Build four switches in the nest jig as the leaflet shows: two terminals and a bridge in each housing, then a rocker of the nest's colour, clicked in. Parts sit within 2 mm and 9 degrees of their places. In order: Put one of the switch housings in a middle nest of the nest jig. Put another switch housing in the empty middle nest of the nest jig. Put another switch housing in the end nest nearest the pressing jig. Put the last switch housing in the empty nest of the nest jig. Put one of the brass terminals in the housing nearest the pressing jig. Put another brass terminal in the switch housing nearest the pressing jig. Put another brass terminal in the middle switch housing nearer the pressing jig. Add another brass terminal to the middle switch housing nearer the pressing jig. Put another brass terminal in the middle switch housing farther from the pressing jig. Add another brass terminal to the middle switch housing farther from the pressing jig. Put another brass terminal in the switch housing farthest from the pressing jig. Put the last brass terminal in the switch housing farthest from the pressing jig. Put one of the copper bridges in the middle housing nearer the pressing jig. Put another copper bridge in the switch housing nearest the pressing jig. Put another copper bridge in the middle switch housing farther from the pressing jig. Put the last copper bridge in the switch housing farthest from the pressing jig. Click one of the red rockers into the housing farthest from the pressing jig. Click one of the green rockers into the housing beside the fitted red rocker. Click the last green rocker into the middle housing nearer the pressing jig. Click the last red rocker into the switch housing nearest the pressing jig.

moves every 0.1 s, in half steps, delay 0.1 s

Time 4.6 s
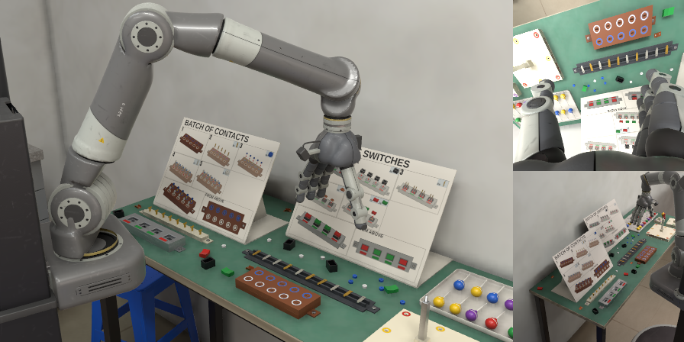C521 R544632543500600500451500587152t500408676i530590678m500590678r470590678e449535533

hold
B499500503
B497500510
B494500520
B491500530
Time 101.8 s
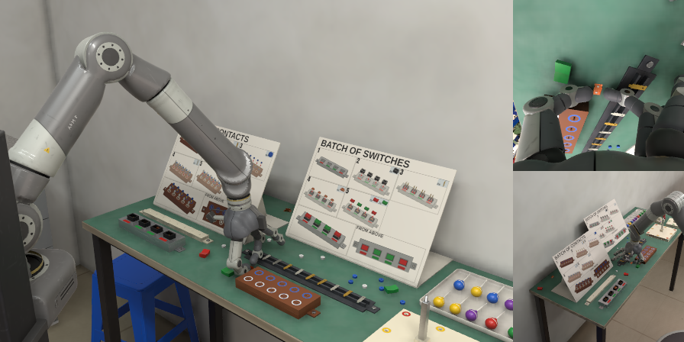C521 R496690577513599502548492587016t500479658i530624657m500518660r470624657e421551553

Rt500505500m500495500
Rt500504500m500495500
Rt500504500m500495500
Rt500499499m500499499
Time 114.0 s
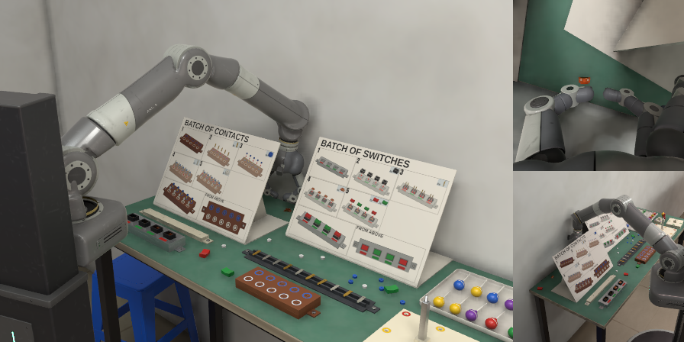C521 R520681668488599510406486530014t500480658i530625657m500518660r470624657e458565610

hold
hold
hold
hold
R500514500500504498500
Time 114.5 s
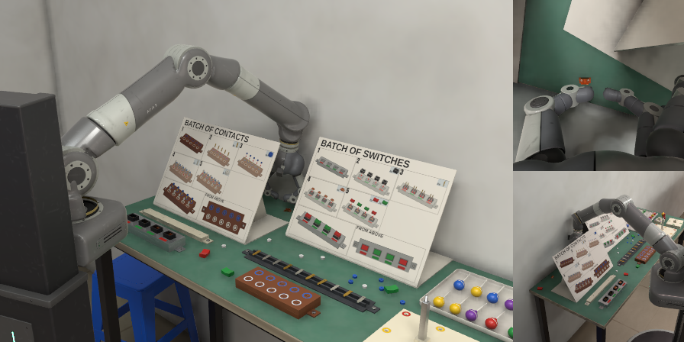C521 R521681668489599512406485531014t500480658i530625657m500518660r470624657e459565609

R500528500500506498500
R500530500
R500524500
R500516500
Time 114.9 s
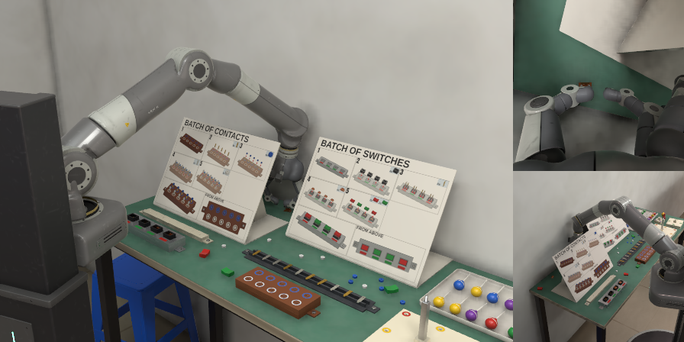C521 R521687668490599511407486533014t500480658i530625657m500518660r470624657e459567610

R500510500
hold
hold
R497502496498496502500
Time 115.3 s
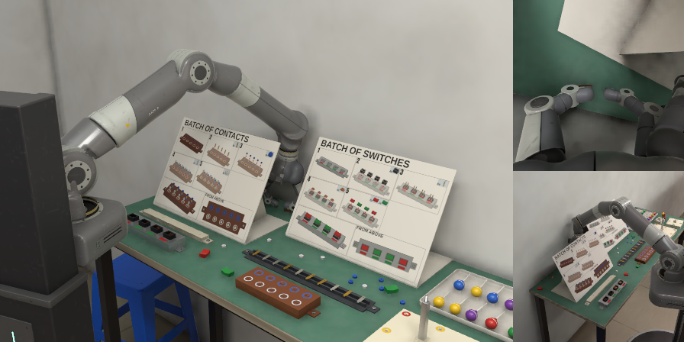C521 R521688668490599512407486533014t500481657i530625657m500518660r470624657e460569611

R494502493496488503500
R494500489494484501500
R493500485492482502500t500499501
R493500485492480502500
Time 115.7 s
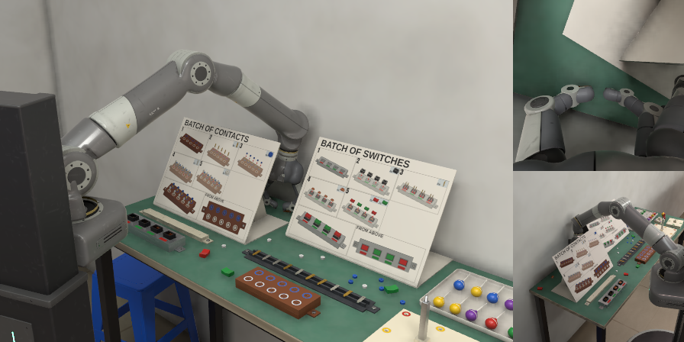C521 R520688666488599507404486525014t500481658i530625657m500518660r470624657e460569611

R493502487494480501500
R494502489494484501500
R496500491494488501500
R497500495496492501500
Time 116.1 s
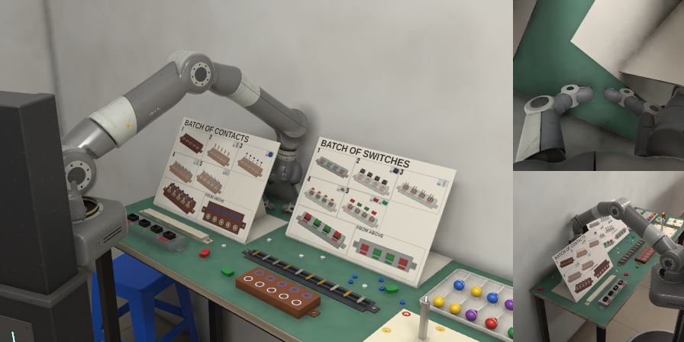C521 R518688664487599502402487513014t500481658i530625657m500518660r470624657e460570611

hold
Rt500499501
hold
hold
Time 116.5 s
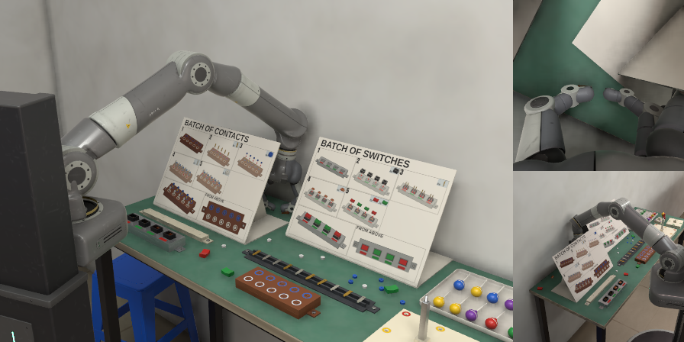C521 R518688663486599499401486510014t500480658i530625657m500518660r470624657e460570612

hold
R502502498500506500500
R501502494498512500500
R502502489494514499500
R502502489494516499500
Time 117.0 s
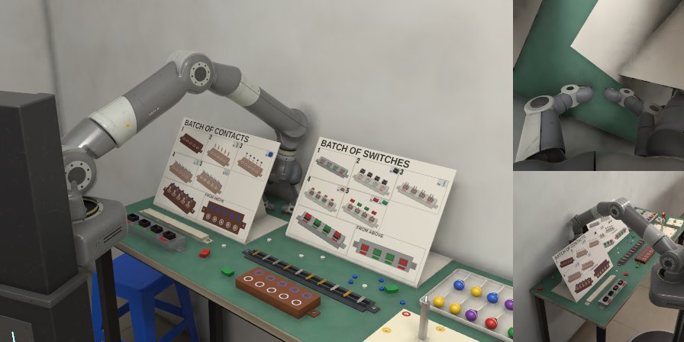C521 R518688662486599499402487515014t500480658i530625657m500518660r470624657e460569612

R502502489494520499500
R503502487494520499500
R503502487494520501500
R502502487494518501500
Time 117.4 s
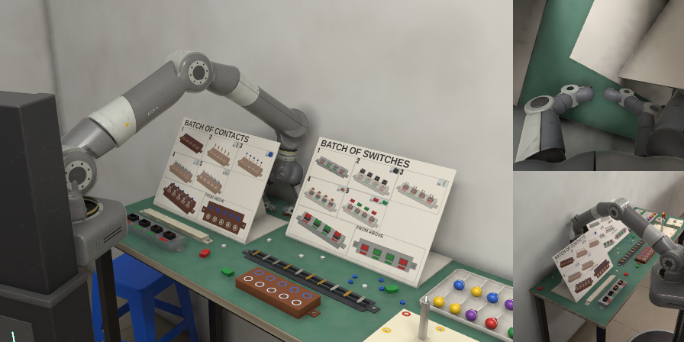C521 R519688659487599496405489531014t500480658i530625657m500518660r470624657e459569613

R504502489494510501500t500499500
R502502491494504501500
hold
R500502498
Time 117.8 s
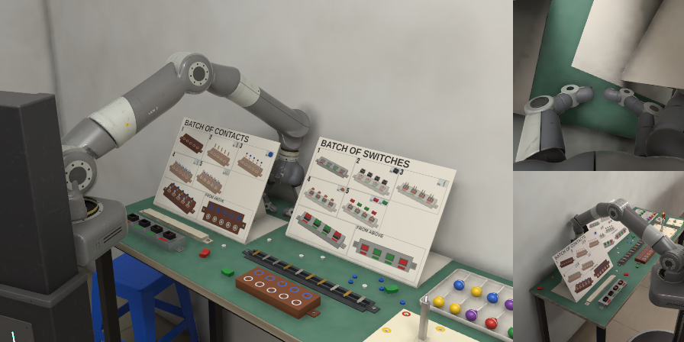C521 R519688657486599493408489538014t500481657i530625657m500518660r470624657e459571614

hold
hold
hold
R500490500t500494501m500504500
